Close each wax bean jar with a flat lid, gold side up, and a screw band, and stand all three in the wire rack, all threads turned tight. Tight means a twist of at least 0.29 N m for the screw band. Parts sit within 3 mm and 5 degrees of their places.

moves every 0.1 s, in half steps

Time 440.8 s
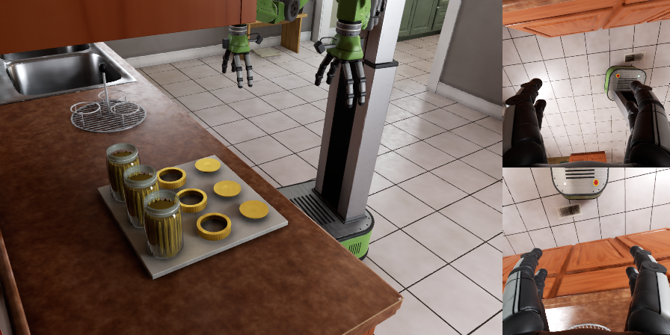C531 R498641625500600500540500408126t518426647i518574647m482574647r482426647e540595688 L565611525500600500460500592126t518574647i518426647m482426647r482574647e588576593

R501498502 L501498504
B501502501
B505506502
B510512504
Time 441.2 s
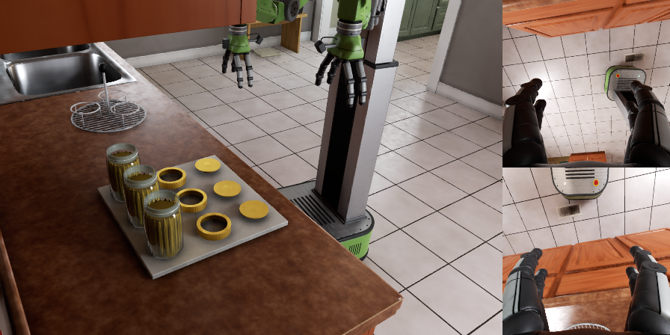C531 R498641623500600500540500408126t518426647i518574647m482574647r482426647e540595686 L565610524500600500460500592126t518574647i518426647m482426647r482574647e588575592

B515518507
B520524509
R499502496 B525530511
L501502494 B529536513
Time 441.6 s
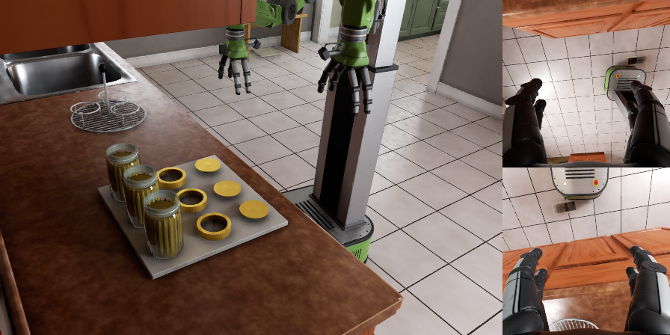C531 R495641607500600500542500409126t518426647i518574647m482574647r482426647e536595673 L565610509500600500457500590126t518574647i518426647m482426647r482574647e587576580

B533541515
B537545517
B540549518
B543553521
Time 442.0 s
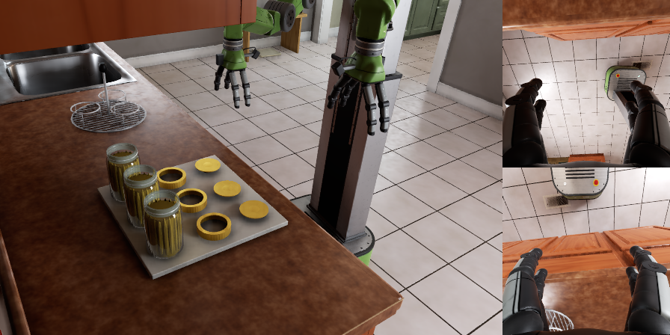C531 R495640579499600500547501412126t518426647i518574647m482574647r482426647e531595648 L570610484499600500453500588126t518574647i518426647m482426647r482574647e585575557

B546556522
B548556521
B548557520
B547558521
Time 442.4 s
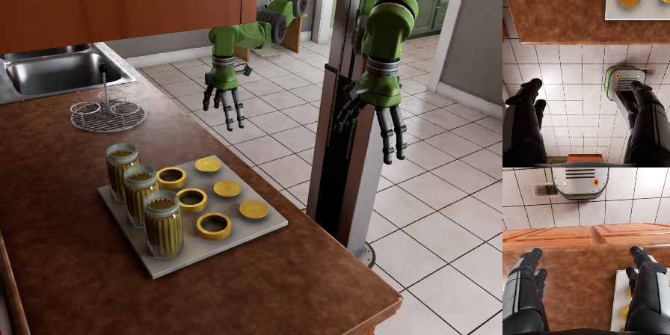C531 R488642543501600500552500415126t518426647i518574647m482574647r482426647e524595615 L568611453501600500448500585126t518574647i518426647m482426647r482574647e585575528

B546560522
B545559522
B544557521
R497500504 B543555520
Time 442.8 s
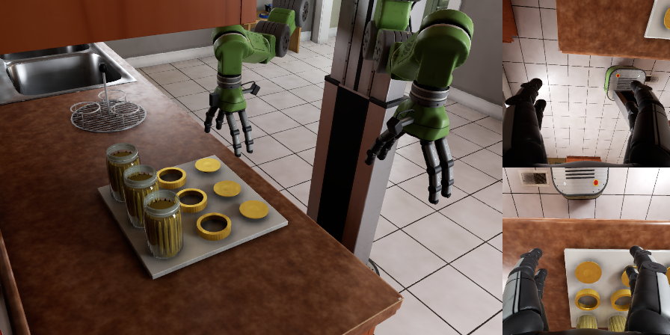C531 R493641507499600500557501418126t518426647i518574647m482574647r482426647e522595581 L580611422500600500442499582126t518574647i518426647m482426647r482574647e587575497

B542552519
B540548518
B537544516
B533540515
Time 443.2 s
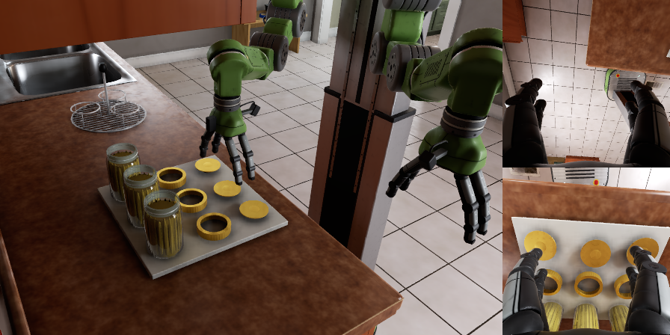C531 R493642477500600500561500421126t518426647i518574647m482574647r482426647e520595552 L584611397500600501439500579126t518574647i518426647m482426647r482574647e590575472

B529536513
B524530511
B519524509
B515518507
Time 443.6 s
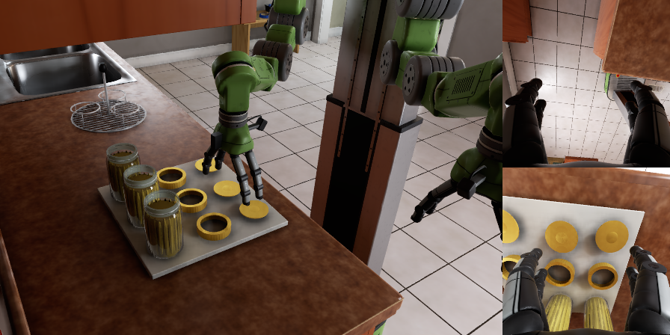C531 R497641459500600501564501423126t518426647i518574647m482574647r482426647e520595534 L590611382500600501436499577126t518574647i518426647m482426647r482574647e592575456

B510512504
hold
hold
hold
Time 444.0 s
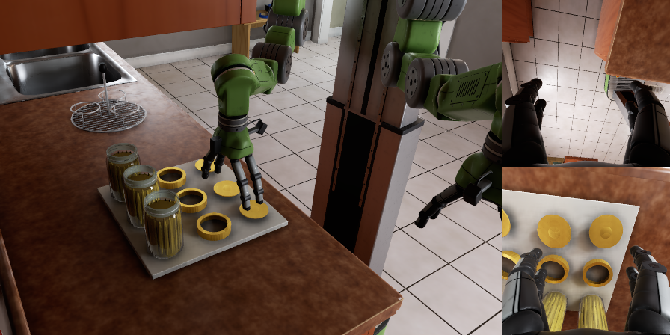C531 R497641457500600500564500423126t518426647i518574647m482574647r482426647e520595529 L590611380500600500436500577126t518574647i518426647m482426647r482574647e593575452

hold
hold
hold
hold
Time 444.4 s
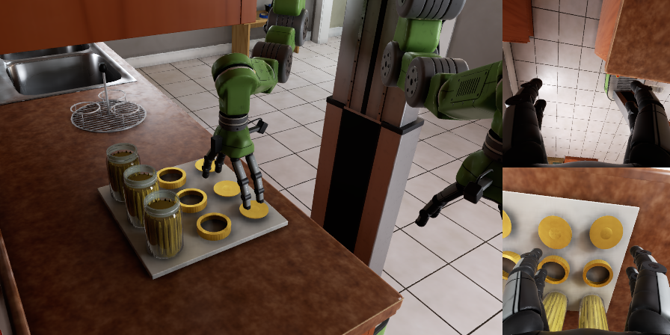C531 R497641457500600500564500423126t518426647i518574647m482574647r482426647e520595529 L590611379500600500436500577126t518574647i518426647m482426647r482574647e593575452

hold
hold
hold
E495501
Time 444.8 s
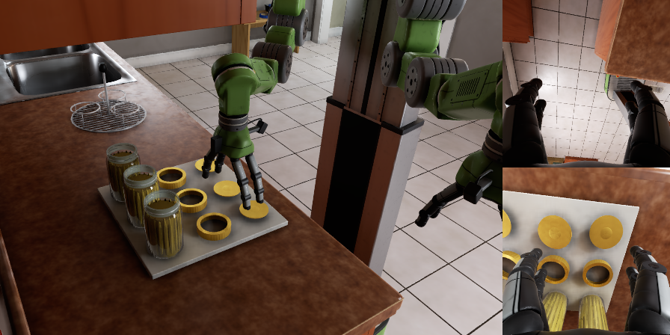C531 R497641457500600500564500423126t518426647i518574647m482574647r482426647e520595529 L590611380500600500436500577126t518574647i518426647m482426647r482574647e593575452

E475504
E444510
E409516
E381522
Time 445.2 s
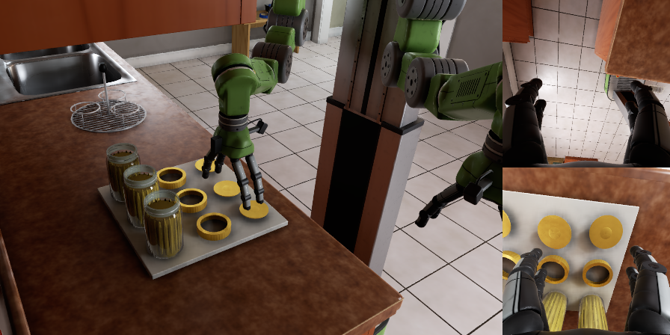C531 R497641457500600500564500423126t518426647i518574647m482574647r482426647e520595529 L590611379500600500436500577126t518574647i518426647m482426647r482574647e593575452

E365524
E365524
E382521
E413516
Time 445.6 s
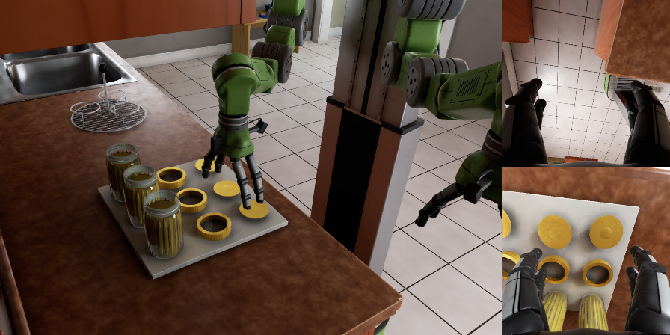C531 R497641457500600500564500423126t518426647i518574647m482574647r482426647e520595529 L590611380500600500436500577126t518574647i518426647m482426647r482574647e593575452

hold
hold
hold
hold
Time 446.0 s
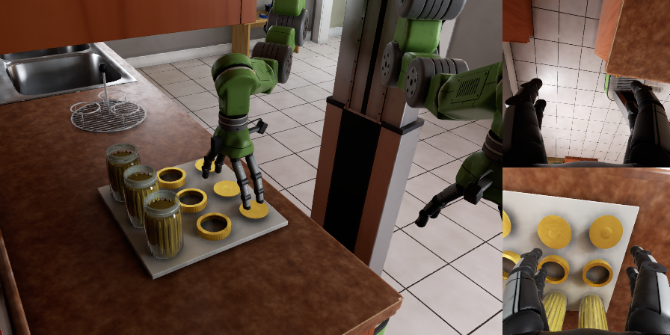C531 R497641457500600500564500423126t518426647i518574647m482574647r482426647e520595529 L590611380500600500436500577126t518574647i518426647m482426647r482574647e593575452

hold
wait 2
R501500502500494500500t500504500i500496500m500496500r500504500 L490500497497512495500t500495500i500505500m500505500r500495500
R504500501500486500500t500510500i500490500m500490500r500510500 L476504491494526486500t500490500i500510500m500510500r500490500
R504500501500478500500t500512500i500488500m500488500r500512500 L453508482489548474500t500488500i500512500m500512500r500488500
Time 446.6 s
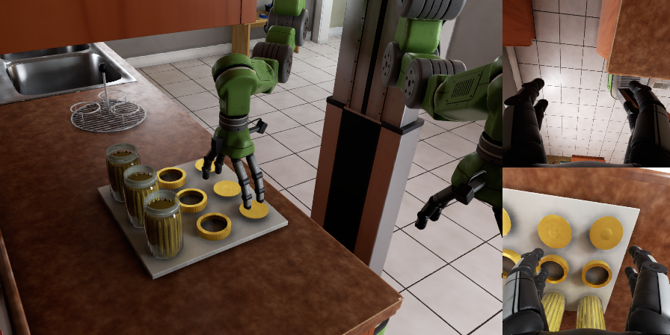C531 R497641457500600500567500426123t518430647i518569647m482569647r482431647e520595529 L588611378504600498443504582122t518569647i518431647m482431647r482569647e591576451

R504500501500474500500t500510500i500489500m500489500r500511500 L436512477483568464500t500490500i500511500m500511500r500489500
R503502503500470500500t500507500i500489500m500489500r500511500 L426516475481582457500t500493500i500510500m500510500r500490500
R506502502500466500500t500505500i500489500m500489500r500511500 L422518476480584453500t500495500i500504500m500504500r500496500
R508502502500464500500t500505500i500489500m500489500r500511500 L422516476478584452500i500499500m500499500r500501500
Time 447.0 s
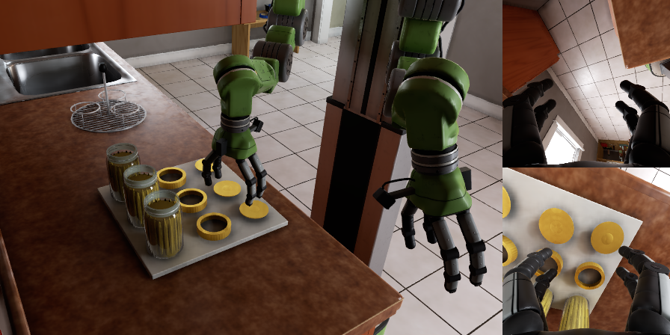C531 R498642456500600501582500442097t518442647i518555647m482555647r482445647e520594529 L574615372527594478496523597099t518558647i518443647m482443647r482557647e582584454

R508502502500462500500t500506500i500489500m500489500r500511500 L424516474478586452500t500498501i500511501m500511501r500489501
R508502502498462499500t500507500i500496500m500496500r500504500 L426516475478586452500t500503500i500502500m500502500r500498500
R508502500498462499500t500508500i500496500m500496500r500504500 L426516477477584450500t500499500i500500499m500500499r500500499
R508502500500462500500t500509500i500496500m500496500r500504500 L425516479475582449500t500488500i500513500m500513500r500487500
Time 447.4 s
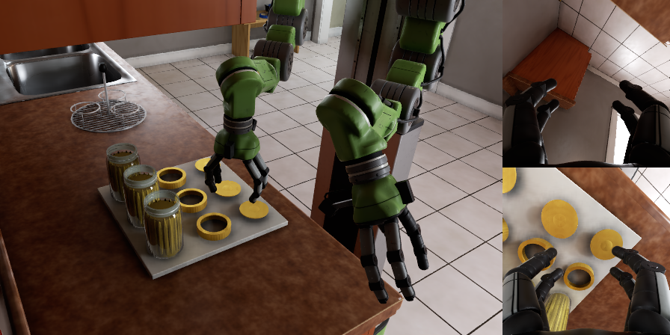C531 R499643456500600500594500466080t518450647i518547647m482547647r482453647e521593529 L559618365534577446560526576095t518558647i518447647m482447647r482553647e577593461

R508502502500462500500t500499500i500495500m500495500r500505500 L426516481476582447500t500498499i500498499m500498499r500502499
R508502502500460500500t500508500i500481498m500481498r500519498 L428516482476580445500t500501500i500498500m500498500
R508502500500460500500t500501500i500499500m500499500r500501500 L430516482474578447500t500505499
R508502500500462500500t500504500i500503500m500503500r500497500 L430516484472578446500r500504500
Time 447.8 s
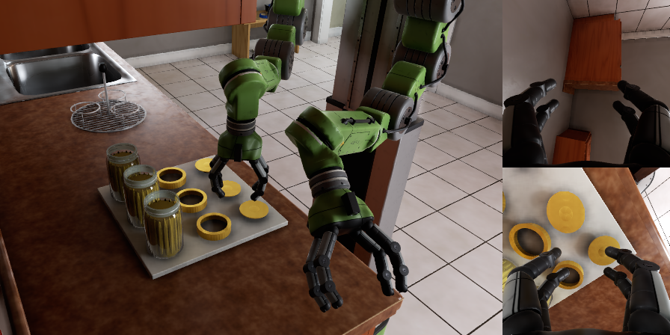C531 R501643456500600501600500494061t518457647i518534646m482534646r482466646e522593529 L543620360521555419596503527093t518555647i518446647m482446647r482554646e579601469

R506502500500462500500t500501499i500508500m500508500r500492500 L433516487470576446500
R506502502500462500500i500504500m500504500r500496500 L434514490466574445500
R508500502498462499500 L438516493464572444500e524518524
R508502502498462499500e501498504 L438516497462570443500e522510519
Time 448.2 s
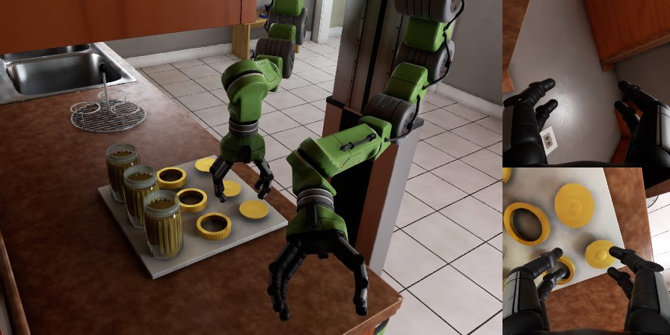C531 R502644456500600500598500521068t518458646i518542647m482542647r482458647e522592529 L528623357491532406591465480094t518555646i518445647m482445647r482555647e583606475

R508502500500460500500t500499500 L441514502460568445500
R508504500500460500500 L446516507457566448500
R508502500500462500500 L449514510452564449500
R508502502500462500500 L454514516447562452500
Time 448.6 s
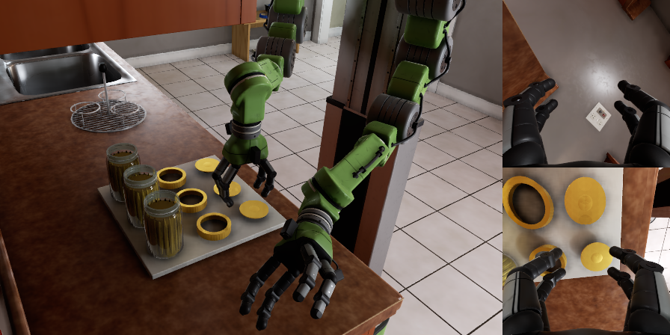C531 R504645455500600500588500548069t518457646i518543647m482543647r482457647e522591529 L514626358457514411555426462094t518555646i518445647m482445647r482555647e586606476

R506502500500462500500 L458512523443560452500
R506502500500462500500e502490501 L463514533440556456500
R508502500498460499500 L468514541437554459500
R508502502498462499500 L472514546434552462500
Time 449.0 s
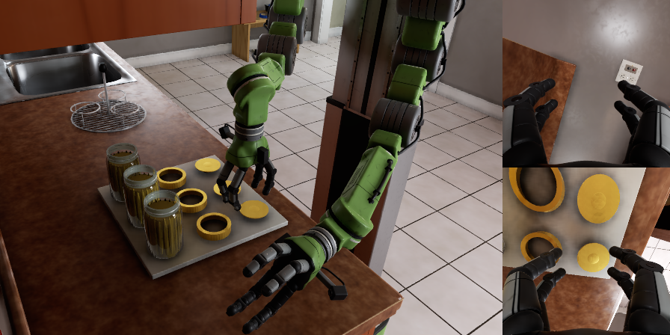C531 R505645455500600500571500570069t518457646i518543647m482543647r482457647e523590530 L505628365427500432515402485094t518555646i518445647m482445647r482555647e586608473

R508502502500462500500 L473512551429550465500
R508502502500462500500 L476514555426548468500
R506502500500460500500 L477514558425548472500
R506502500500462500500 L481514561424548474500
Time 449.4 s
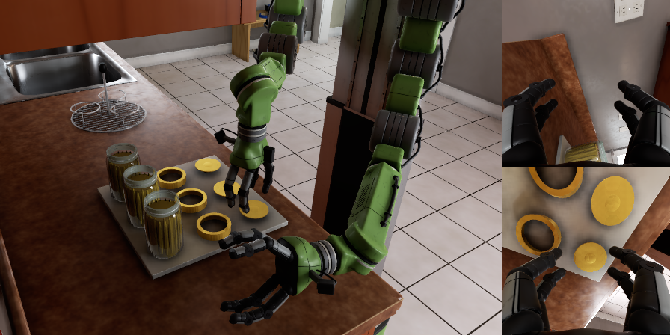C531 R507646454500600500549500587069t518457646i518543647m482543647r482457647e523589530 L498631377407492464495406534094t518555646i518445647m482445647r482555647e586612467

R508502502500462500500 L482512562423550478500
R508500502500462500500 L482512563423550480500
R508502502500464500500 L482514563421552484500
R506502502498464499500 L483514566421554486500
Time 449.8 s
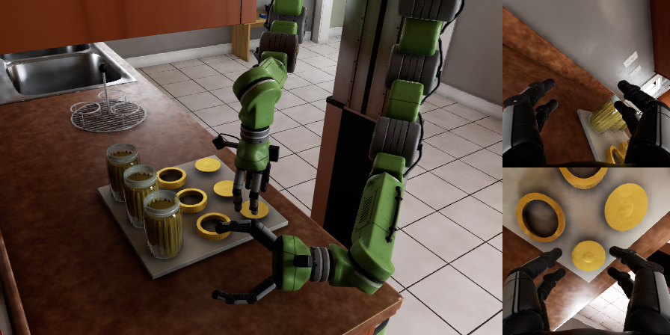C531 R508647454500600501524499597069t518457646i518543647m482543647r482457647e524588529 L493635391400496501504439579094t518555646i518445647m482445647r482555647e583612458

R506502502498466499500 L483514566420556488500
R506500502500470500500 L484514564424558491500
R506500502500474500500 L485512560429556494500
R504500501500482500500 L489508545445546497500
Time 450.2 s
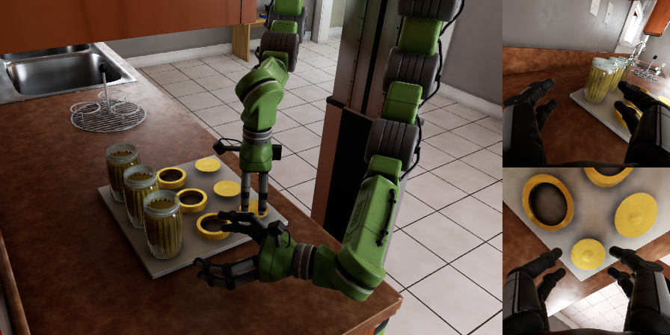C531 R509647454500600500502500600069t518457646i518543647m482543647r482457647e524588530 L490639405408512538536486592094t518555646i518445647m482445647r482555647e578608450

R501500502500492500500 L494504529466530496500
L498500514482516497500
hold
hold
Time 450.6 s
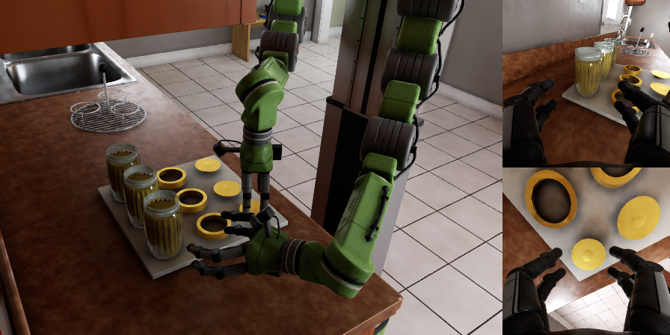C531 R509647454500600500498500600069t518457646i518543647m482543647r482457647e524587529 L489640409415521548549500587094t518555646i518445647m482445647r482555647e575606447

hold
hold
R501500504 L501496504
R500498506
hold
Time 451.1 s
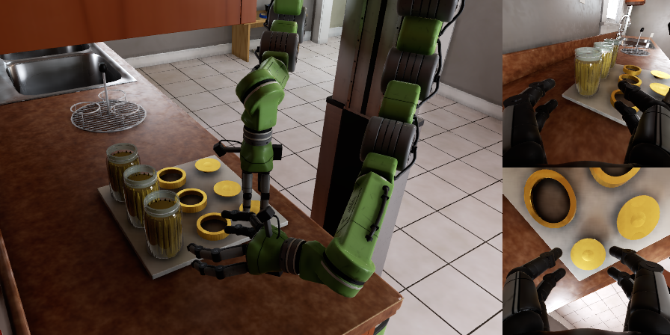C531 R510647454500600500498500600069t518457646i518543647m482543647r482457647e524588530 L489640410415521548549500587094t518555646i518445647m482445647r482555647e575606447

hold
hold
R503512505
R504524507
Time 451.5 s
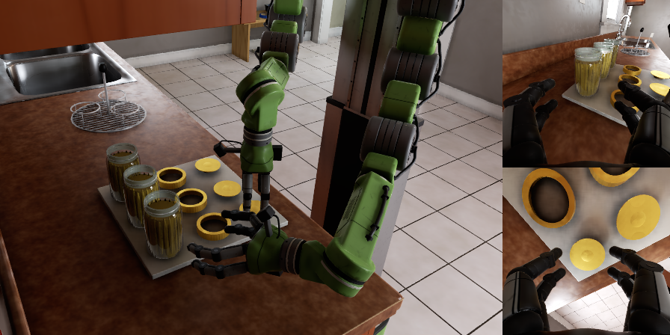C531 R510649454500600501498499600069t518457646i518543647m482543647r482457647e524588530 L490640409415521548549500587094t518555646i518445647m482445647r482555647e575606447

R502530507
R501526504
R501516504
hold
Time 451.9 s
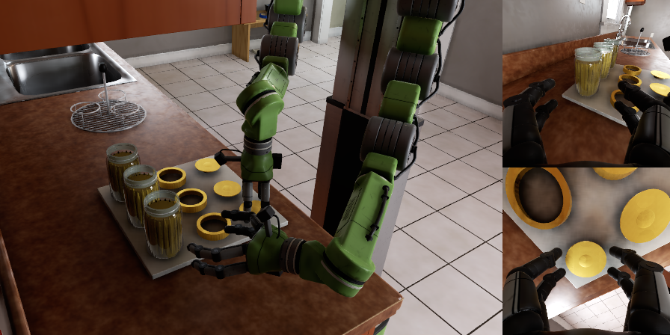C531 R510653455500600500498500600069t518457646i518543647m482543647r482457647e525590531 L489639409415521548549500587094t518555646i518445647m482445647r482555647e575606447

hold
Rt500506501i500495500m500495500r500505500
Rt500512501i500489500m500489500r500511500
Rt500512500i500488500m500488500r500512500
Rt500501500i500498500m500498500r500502500
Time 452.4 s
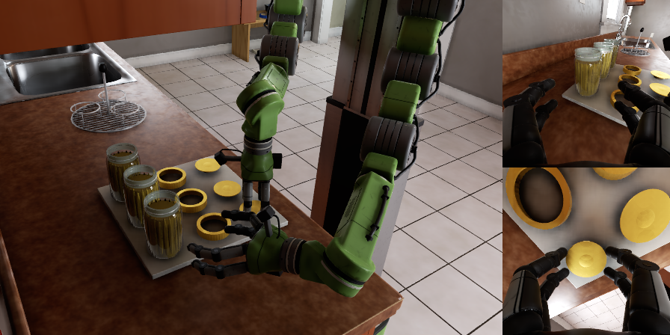C531 R510653455500600500498500600052t518467647i518535647m482535647r482466647e525590531 L490639409415521548549500587094t518555646i518445647m482445647r482555647e575606447

Rt500505499i500492499m500492499r500508499
Rt500506498i500491498m500491498r500509498
R499494502
R499484502t500507499i500491498m500491498r500509498
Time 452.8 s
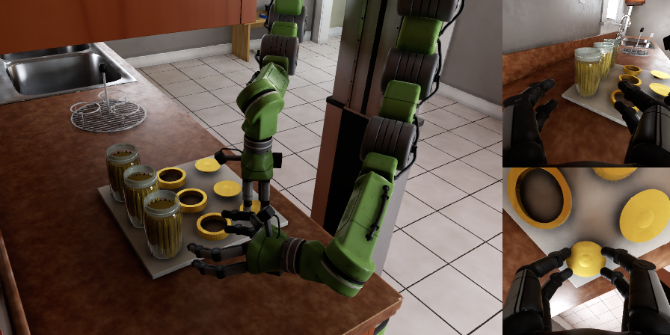C531 R510653455500600500498500600042t518472645i518530646m482530646r482469646e525590531 L490639410415521548549500587094t518555646i518445647m482445647r482555647e575606447

R492470500500492500500i500491498m500490498r500510498
R478458496500478500500t500506499i500489498m500489498r500512498e491468489 Le499500498
R462448489500458500500t500507498i500488497m500488497r500513497
R443438482500442500500t500508498i500487497m500487497r500515497
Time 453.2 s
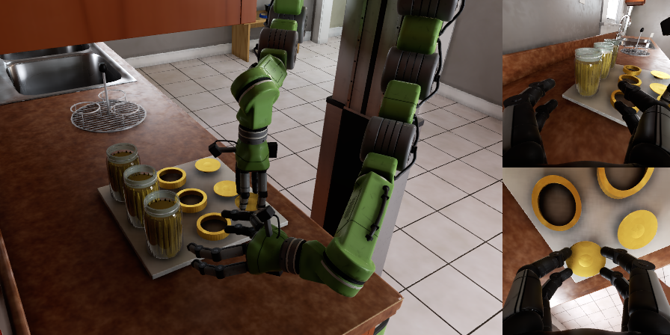C531 R506645453500600500483500599041t519472646i518529646m482529646r482469647e523585529 L490639409415521548549500587094t518555646i518445647m482445647r482555647e575606447

R429432478500428500500t500509498i500486497m500485497r500516496e467462462
R420428473500420500500m500486497e461458456
R416428474500414500500t500508498i500487497r500515496e457462452
R413428471500412500500m500487497e452460449
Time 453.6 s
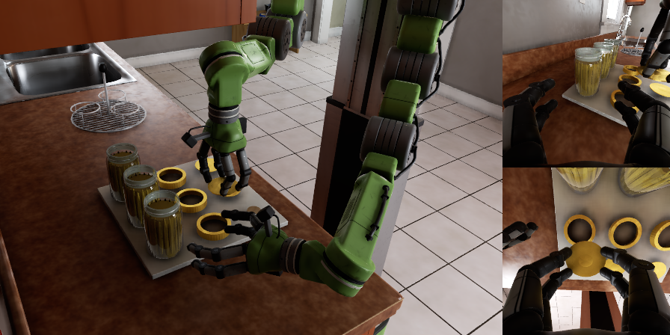C531 R490631448500600501434500575041t519472646i518529646m482529646r482469647e516576520 L489639409415521548549500587094t518555646i518445647m482445647r482555647e575606447

R413438471500412500500t500507498i500488497m500488497r500514497e450462448 L501498504
R414446467499414502500t499506498i500489497m500489497r500513497e446460447
R418462468498420501500e448468450 Le497494495
R424476468498428501500t499506499i500490498e449470452
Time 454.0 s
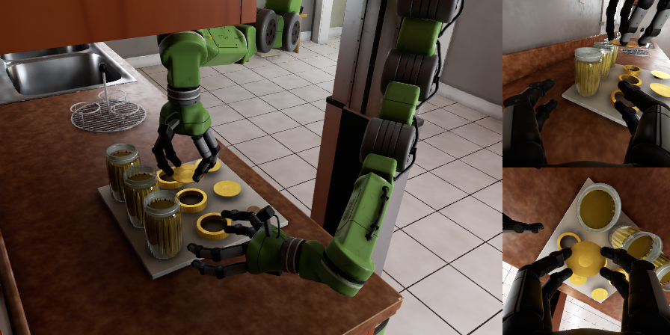C531 R472621441500600501403500524041t519472646i518529646m482529646r482469647e505568509 L489639410415521548549500587094t518555646i518445647m482445647r482555647e575607448

R441490475498446501500i500489498e459476461
R465498486498468501500t500507499i500488497m500488497r500514497e476492476 Le497496495
R485500496498486501500e489502488
Rt500506498i500490497m500489497r500513497e495504495
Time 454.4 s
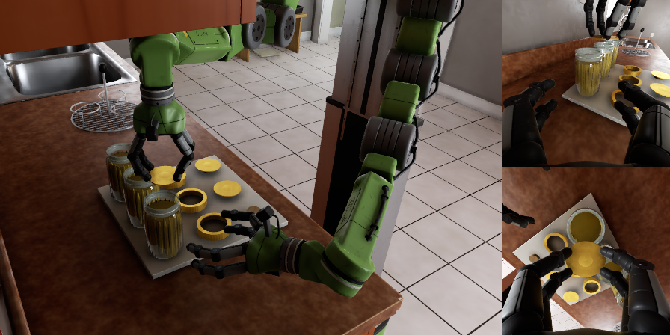C531 R463619436500600501400500498041t519472646i518529646m482529646r482469647e500565504 L489639409415521548549500587094t518555646i518445647m482445647r482555647e575606447

Rt499505499i500491498m500490498r500511498
Ri500492498m500491498
R501500502r500510498
Rt500504499m500492498
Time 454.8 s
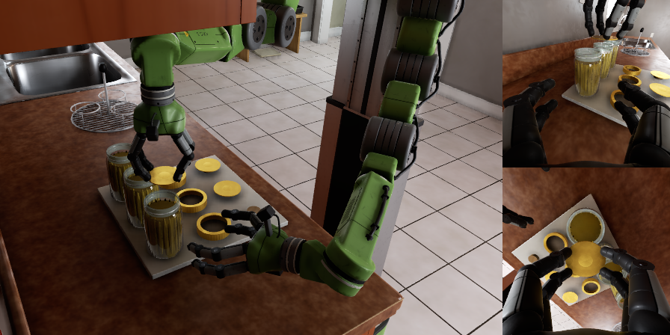C531 R463620436500600500400500497041t519472646i518529646m482529646r482469647e500566504 L490639410415521548549500587094t518555646i518445647m482445647r482555647e575606447

hold
R501500496i500493499r500509498
R501500488500498500500m500493499
R502502471
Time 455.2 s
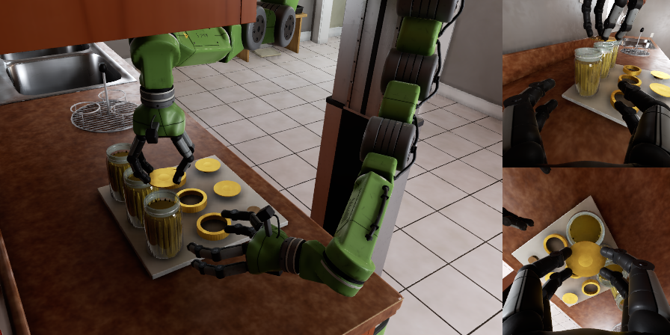C531 R463620435500600500400500497041t519472646i518529646m482529646r482469647e499565503 L489639410415521548549500587094t518555646i518445647m482445647r482555647e575606447

R501506459
R500516456
R502524465
R501524484t499503499i500494498m500494498r500508498
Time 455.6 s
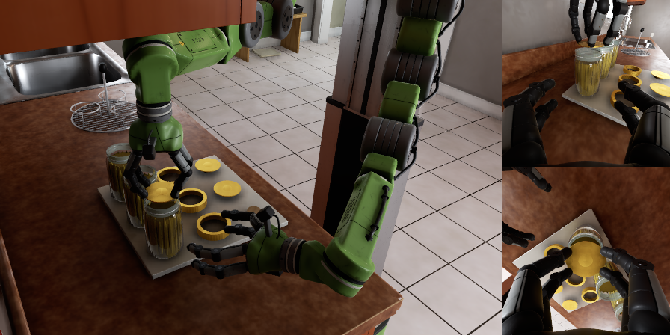C531 R463623426500600501400500497041t519472646i518529647m482529647r482469647e498561495 L489640409415521548549500587094t518555646i518445647m482445647r482555647e575606447

R501518498
R501510504
Rt500504499i500493498m500492498r500510498
Rt500506499i500490498m500489498r500512498
